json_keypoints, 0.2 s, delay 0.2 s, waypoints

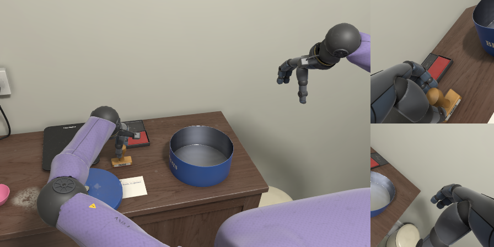R 563 -121 318, 0 0 -100, 100 0 0, 83, tips 17 -11 104, 26 92 107, 7 92 107. L 708 320 68, 1 0 -100, -96 29 -1, 37, tips 17 -14 106, 26 -66 107, 7 -66 107. Camera -135 405 784, 76 -26 -59, -27 -96 6
{"right": {"points": [562.8, -121.0, 437.8, 511.2, -121.1, 317.9, 613.8, -121.1, 317.7], "thumb": [16.7, -10.8, 104.2], "index": [26.3, 91.7, 106.6], "middle": [7.2, 91.7, 106.6]}, "left": {"points": [706.8, 319.8, 188.5, 680.6, 328.2, 68.3, 735.0, 311.5, 68.7], "thumb": [16.8, -13.8, 105.7], "index": [26.3, -66.2, 106.6], "middle": [7.2, -66.2, 106.6]}}

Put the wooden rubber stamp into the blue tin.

{"right": {"points": [562.3, -121.3, 437.7, 510.9, -121.3, 317.8, 613.5, -121.3, 317.6]}, "left": {"points": [706.6, 319.6, 188.6, 693.3, 324.3, 68.5, 722.3, 315.4, 68.8], "thumb": [17.6, -28.2, 103.2], "index": [26.3, -55.3, 104.6], "middle": [7.2, -58.8, 105.6]}}
